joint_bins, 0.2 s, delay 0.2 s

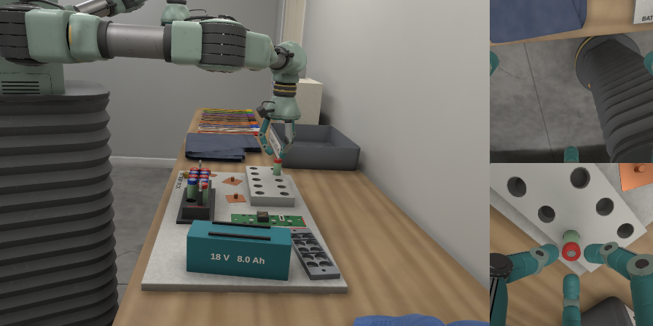R joints 91 34 -97 68 -118 102 102, 610 -262 108, -1 0 -100, 16 99 0, 30, tips 0 -23 146, 20 11 146, -20 12 147. L joints 115 28 -87 102 -108 123 -56, 441 104 330, 0 0 -100, 0 -100 0, 142, tips 0 82 147, 71 -41 147, -71 -41 147. Torso joints 396. Base. Camera 60 -1074 379, 46 83 -30, 88 -47 6

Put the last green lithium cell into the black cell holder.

124 127 128 126 128 125 129 53 128 128 128 128 128 128 128 128 128 128 128 128 128 128 128 128 255 128 128 128 128 128 128 128 128 128 128 128 128 128
